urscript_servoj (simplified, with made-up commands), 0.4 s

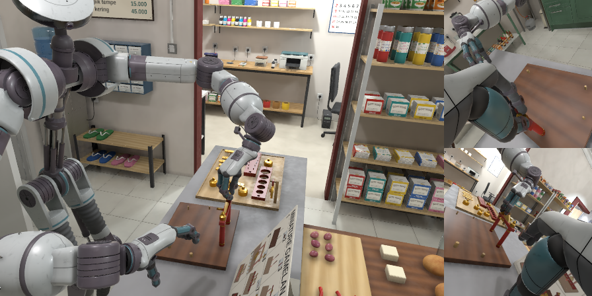R joints 22 50 -2 97 108 -66 -64, 621 -356 992, 22 43 -87, 38 79 49, 119, tips 21 -14 152, 30 130 154, 6 130 154. L joints 102 27 -103 79 129 -63 -77, 687 -20 1012, -1 0 -100, 44 90 0, 4, tips 27 -43 152, 34 -68 154, 9 -68 155. Torso joints 543. Base. Camera 909 -969 1620, -24 88 -41, 96 28 4
right: servoj([0.3864, 0.8794, -0.0419, 1.6977, 1.8898, -1.1560, -1.1153])
right: rq_move(0)
right: set_thumb([0.021, -0.014, 0.152])
right: set_index([0.030, 0.130, 0.154])
right: set_middle([0.006, 0.130, 0.154])
left: servoj([1.7720, 0.4644, -1.8053, 1.3845, 2.2528, -1.1042, -1.3446])
left: rq_move(246)
left: set_thumb([0.027, -0.043, 0.152])
left: set_index([0.034, -0.068, 0.154])
left: set_middle([0.009, -0.068, 0.155])
set_torso([0.543])
set_base([0.000, 0.000, 0.0000])

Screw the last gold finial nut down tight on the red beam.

right: servoj([0.3869, 0.8781, -0.0448, 1.6953, 1.8886, -1.1565, -1.1157])
right: set_middle([0.006, 0.130, 0.155])
left: servoj([1.7900, 0.4821, -1.8371, 1.4186, 2.2538, -1.0337, -1.2702])
left: rq_move(233)
left: set_thumb([0.027, -0.039, 0.152])
left: set_index([0.034, -0.073, 0.154])
left: set_middle([0.009, -0.071, 0.154])
set_torso([0.544])
set_base([0.000, 0.000, 0.0005])
